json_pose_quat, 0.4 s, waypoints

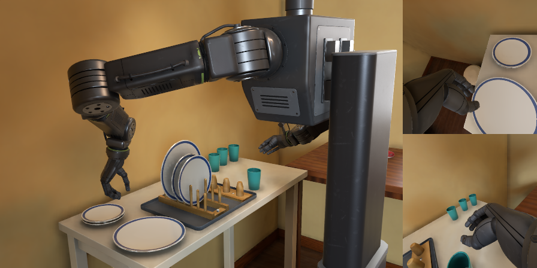R 420 -448 962, 68 46 -57, 57 -82 0, 18, tips 12 24 104, 18 55 105, 4 55 105, -11 55 102, -23 57 92. L 495 220 977, -18 -41 -89, -54 -72 44, 18, tips 13 -24 105, 18 -55 105, 3 -55 105, -11 -55 102, -23 -57 92. Base. Camera -363 855 1386, 63 -74 -23, -76 -64 -3
{"right": {"position": [0.420, -0.448, 0.962], "rotation": [0.137, -0.847, -0.263, -0.441], "gripper": 0.018, "thumb": [0.012, 0.024, 0.104], "index": [0.018, 0.055, 0.105], "middle": [0.004, 0.055, 0.105], "ring": [-0.011, 0.055, 0.102], "little": [-0.023, 0.057, 0.092]}, "left": {"position": [0.495, 0.220, 0.977], "rotation": [0.232, 0.926, -0.295, -0.025], "gripper": 0.018, "thumb": [0.013, -0.024, 0.105], "index": [0.018, -0.055, 0.105], "middle": [0.003, -0.055, 0.105], "ring": [-0.011, -0.055, 0.102], "little": [-0.023, -0.057, 0.092]}, "base": [0.000, 0.000, 0.000]}

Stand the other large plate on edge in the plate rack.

{"right": {"position": [0.421, -0.448, 0.962], "middle": [0.003, 0.054, 0.105]}, "left": {"position": [0.485, 0.273, 0.844], "rotation": [0.306, 0.951, -0.045, -0.018], "little": [-0.023, -0.056, 0.092]}}
